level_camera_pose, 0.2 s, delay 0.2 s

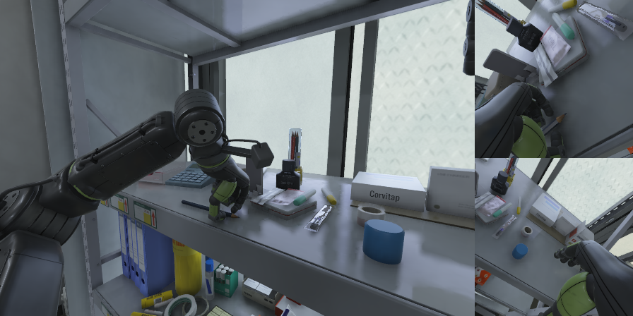R 162 -56 129, 0 100 0, 62 0 79, 96, tips 15 -12 123, 21 106 124, 4 106 125, -13 107 122, -28 104 102. L -22 177 407, -20 97 13, -56 0 -83, 13, tips 17 -27 106, 18 -67 107, 6 -44 74, -10 -40 66, -21 -39 59. Camera 1495, 0 14 99, 100 0 0
R541486282500600500562500579096t500500500i500500500m500500500r500500500l500500500 L494544352480597513444500417013t500500500i500500500m500500500r500500500l500500500

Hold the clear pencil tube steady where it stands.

L495544352480597513444500417008t501495500i501505500l501501499
